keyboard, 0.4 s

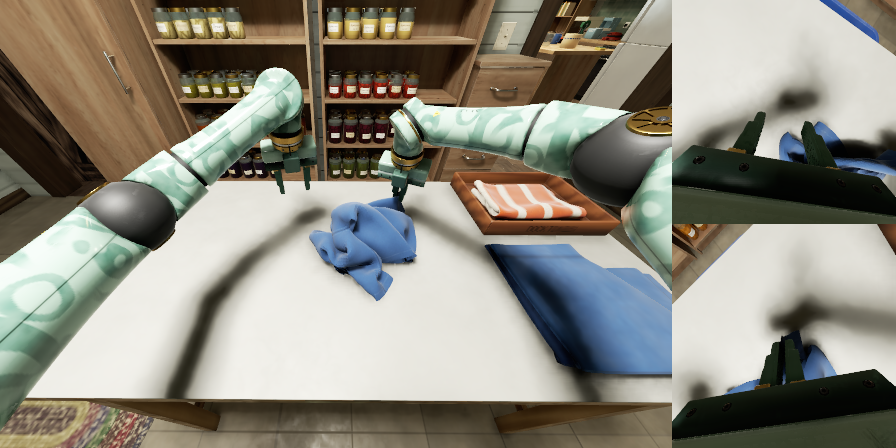R 169 357 494, 10 97 23, 90 0 -43, 6. L -103 312 471, -3 99 16, 97 -1 25, 51. Base. Head 0 43. Camera 435, 0 68 73, 100 0 0

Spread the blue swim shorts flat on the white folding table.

R> d31 r14 q8 x1
